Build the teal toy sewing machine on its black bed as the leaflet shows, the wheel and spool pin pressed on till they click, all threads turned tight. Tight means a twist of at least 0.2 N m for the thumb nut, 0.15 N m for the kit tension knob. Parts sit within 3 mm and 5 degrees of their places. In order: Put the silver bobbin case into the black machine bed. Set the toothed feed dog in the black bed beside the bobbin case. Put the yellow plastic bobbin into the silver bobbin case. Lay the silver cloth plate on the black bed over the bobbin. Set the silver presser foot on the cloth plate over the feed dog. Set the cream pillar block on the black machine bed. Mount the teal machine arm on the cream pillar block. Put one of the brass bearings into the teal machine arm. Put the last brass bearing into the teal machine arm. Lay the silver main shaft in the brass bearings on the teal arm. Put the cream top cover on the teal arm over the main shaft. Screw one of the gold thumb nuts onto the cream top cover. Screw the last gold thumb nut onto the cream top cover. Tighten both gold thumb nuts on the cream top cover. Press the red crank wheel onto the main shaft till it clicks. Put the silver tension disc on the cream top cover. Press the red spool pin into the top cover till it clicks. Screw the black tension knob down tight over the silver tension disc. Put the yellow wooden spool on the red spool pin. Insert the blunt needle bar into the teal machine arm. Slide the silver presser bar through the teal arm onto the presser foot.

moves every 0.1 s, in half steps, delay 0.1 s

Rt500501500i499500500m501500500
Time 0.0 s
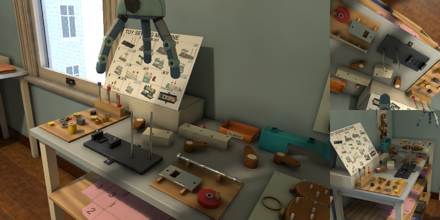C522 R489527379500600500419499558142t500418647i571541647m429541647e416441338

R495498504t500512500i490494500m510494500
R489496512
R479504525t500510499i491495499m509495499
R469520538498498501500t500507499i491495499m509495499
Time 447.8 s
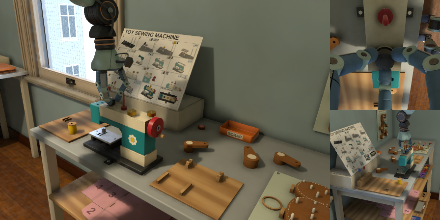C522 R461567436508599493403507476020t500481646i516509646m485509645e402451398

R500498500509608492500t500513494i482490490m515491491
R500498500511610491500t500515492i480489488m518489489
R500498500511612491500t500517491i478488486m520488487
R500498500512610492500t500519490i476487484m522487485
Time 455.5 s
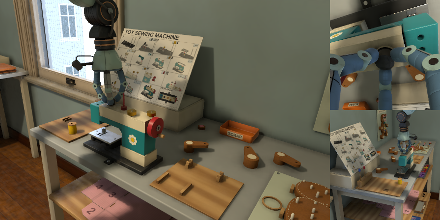C522 R461567436509599493509506599019t500483645i515508645m485510645e402451398

R500498500511616491500i477489485m522485485
R500498500512614492500
R500498500512614492500
R500498500511616491500i476488485m523484484
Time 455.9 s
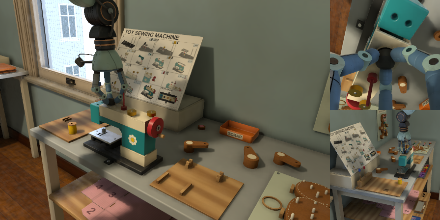C522 R461567436508599493587496549019t500483645i515508645m485510646e402451398

R500498500511616491500
R500498500511614491500
R500498500511616491500
R500498500511606491500
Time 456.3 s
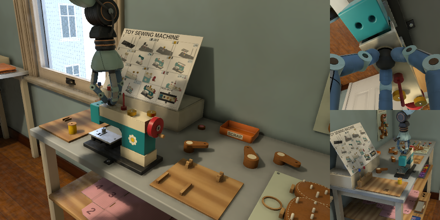C522 R461567436508599493597491477019t500484645i516508646m485510646e402451398

R500498500508568494500t500517492i475489484m522482484
hold
R500498500499504498500i473490483m521481484
hold
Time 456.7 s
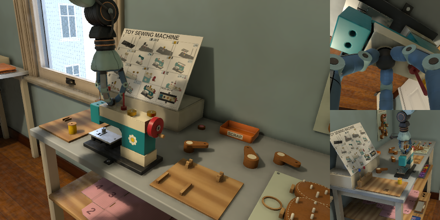C522 R461567436508599494579489440019t500483645i516507646m486511646e402451398

hold
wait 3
R500496500i473491483m520480484
hold
hold
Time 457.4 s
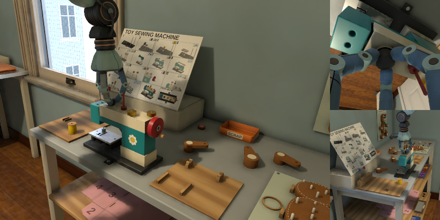C522 R461567436508599493579489440019t500483645i516508646m485510646e402451398

R497496500502510499500t500521488i469488478m525479479
R497496500502518499500t500529481i462483466m533474467
R500496500502524499500t500530480i460482464m534474465
R500496500503530497500m535473465
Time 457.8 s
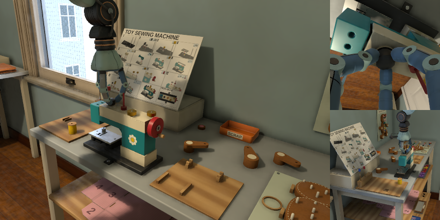C522 R461567436508599493574489434018t500484645i515508645m485510645e402451398

R497496500503532497500t500531479i460481463m536473463
R497496500503532497500t500532478i459481462m536473462
R497496500503532497500m536472462
R497494500503530497500t500531478
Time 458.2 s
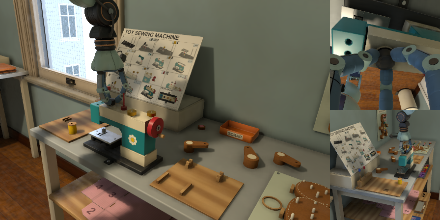C522 R461567436508599493557490418018t500484645i516507645m486511645e402451398

R500494500502518499500
Ri458483461m534471463
hold
hold
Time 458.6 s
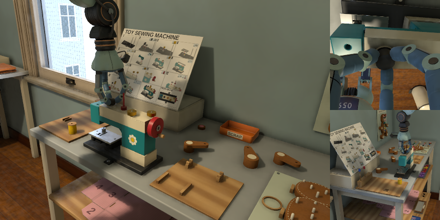C522 R461567436508599493548490413018t500484645i516507645m487511645e402451398

R498496501500512497500
R498496501500520497500i457484460m534470462
R498494501503524497500
R500496500503524497500t501532478i456484460
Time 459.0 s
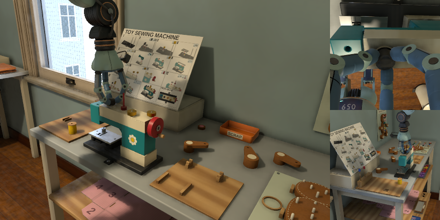C522 R461567436508599493541490409018t500484645i516507645m487511645e402451398

R500496500503524497500
R498496501502522499500
Rt501532478m534468461
R497494500
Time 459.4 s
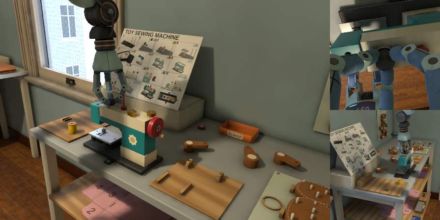C522 R461567436508599493526491404018t500484645i516506645m487512645e402451398

Rt501531478i456487461m532467461
hold
R497494500502504499500
R497494500502510499500
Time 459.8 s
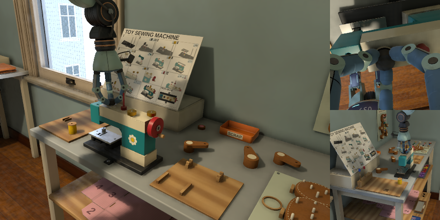C522 R461567436509599493526491404017t500484645i516506645m486509645e402451398

R497494500502518499500
R497494500503522500500t501532478i455487460m535469460
R497494500503520500500
R497494500502520499500
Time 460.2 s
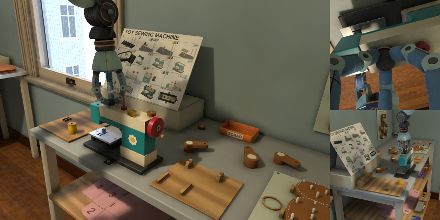C522 R461567436508599493515492401017t500484645i516506645m486509645e402451398

R497494500502520499500t501531478i455488460m534469460
R497494500502514499500
Rt501531479i455489461m534469461
Rt501531478i455489460m534468460
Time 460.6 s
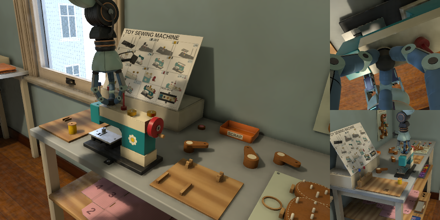C522 R461567436509599493505493400017t500484645i516506645m486509645e402451398

Rt501532478
Rt501525485i462487469m531474469
R498492501500496500500t500509496i486495493m511490493
R498492501498490501500t500499500i501499500m499500500
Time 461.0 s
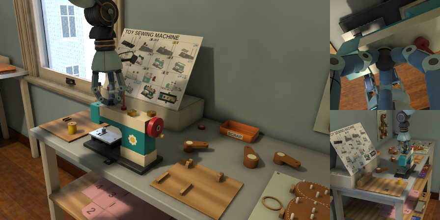C522 R461567436509599493506492400018t500483645i516507645m486510645e402451398

R498492501498492501500t500497500i502501500m498501500
R499492498t500496500i503502500m496502500
R499490498t500497499
R499488498
